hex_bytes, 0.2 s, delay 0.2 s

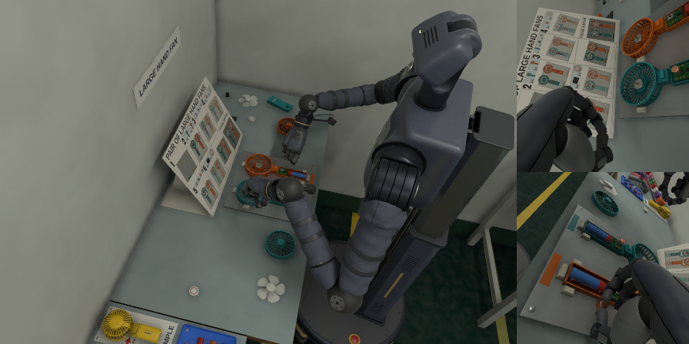R 206 1128 1011, -2 100 -5, -40 -5 -91, 1, tips 18 34 106, 18 57 108, 7 43 67, -10 40 59, -21 40 53. L 44 1033 745, -34 94 -8, 35 5 -93, 0, tips 17 -40 106, 19 -52 107, 7 -44 67, -10 -42 60, -21 -41 55. Base. Camera 1169, 4 76 64, 100 -6 0

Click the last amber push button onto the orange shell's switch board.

78D8A0858800800800FFF80080080080080080080180D7ED7F480A7FC800800800800800800800800800FED800800800800800800800800800800800800800800800800800800
